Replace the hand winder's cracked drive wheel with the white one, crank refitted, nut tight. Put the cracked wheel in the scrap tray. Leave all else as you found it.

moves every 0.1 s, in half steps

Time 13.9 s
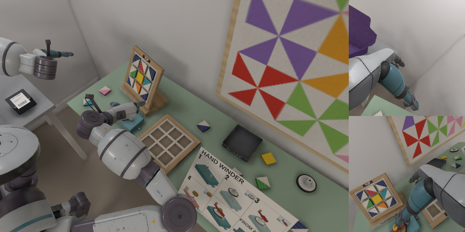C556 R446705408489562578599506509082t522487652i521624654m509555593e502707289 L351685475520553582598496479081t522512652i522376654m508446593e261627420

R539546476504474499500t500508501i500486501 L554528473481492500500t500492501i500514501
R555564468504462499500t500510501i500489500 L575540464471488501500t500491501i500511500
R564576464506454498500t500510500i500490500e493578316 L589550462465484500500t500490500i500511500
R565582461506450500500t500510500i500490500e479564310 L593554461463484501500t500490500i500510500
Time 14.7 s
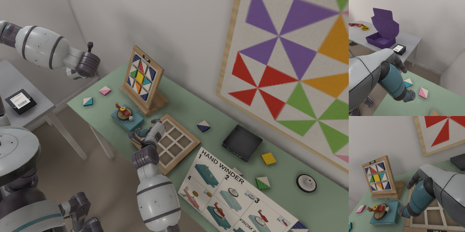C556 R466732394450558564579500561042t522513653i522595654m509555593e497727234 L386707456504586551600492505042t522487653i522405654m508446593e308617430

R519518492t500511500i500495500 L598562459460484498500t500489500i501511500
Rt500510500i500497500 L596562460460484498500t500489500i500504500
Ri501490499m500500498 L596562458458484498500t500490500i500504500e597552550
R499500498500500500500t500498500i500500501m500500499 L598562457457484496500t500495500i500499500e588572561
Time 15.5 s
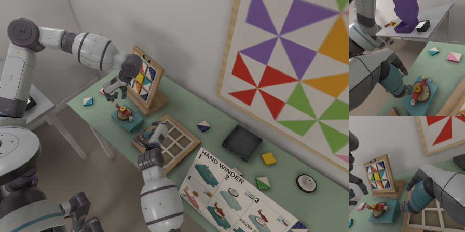C556 R468734393448557563577500564026t522525653i522589655m509555593e496727231 L422731438499600503595500530022t521472653i523414655m508446593e346643452

L518512490t502474494i504524493m500500497e508544525
L505504496t500499500i500499500m500500499
Lm500500501
Lm500500502
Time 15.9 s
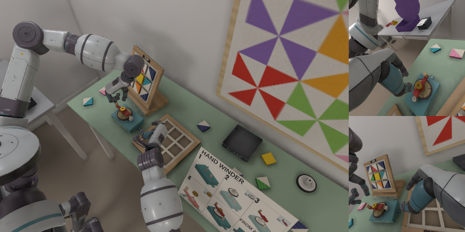C556 R467734393448557563577500564027t522525653i522591655m509555593e496727231 L424732437500600500595500531015t522467652i523417654m508446593e347649455

Lt500505501
L501512504t500504500i499496500e497518511
L499528504t500503500e499540523
L500544506e501544525
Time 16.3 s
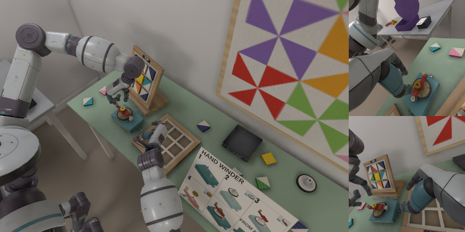C556 R467734393448557563577500564027t522525653i522591655m509555593e496727231 L424736438500600500595500531022t521472653i522413655m509446593e347653457

L501552510e505532515
L500550508
L500542506
L501524502
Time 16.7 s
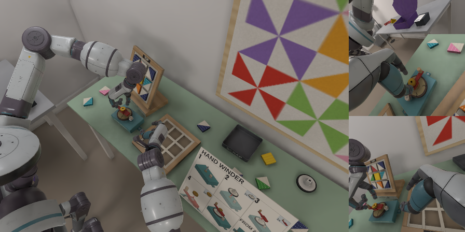C556 R468734393448557563577500564027t522525653i522591655m509555593e496727231 L424746440500600500595500531023t521472653i522412655m509446593e348658460

hold
hold
L498514501500498500500
L498530501t500499500i500501500
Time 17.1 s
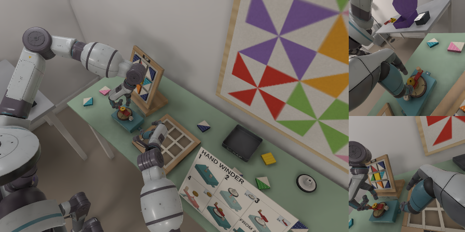C556 R467734393448557563577500564027t522525653i522591655m509555593e496727231 L424748440500600500595500532023t521472653i522412655m509446593e349659460

L499538503t500495500i500504500
L500532500t500494500i501506500
L500518500t500491500i501509500
L499506498t500490500i501510500
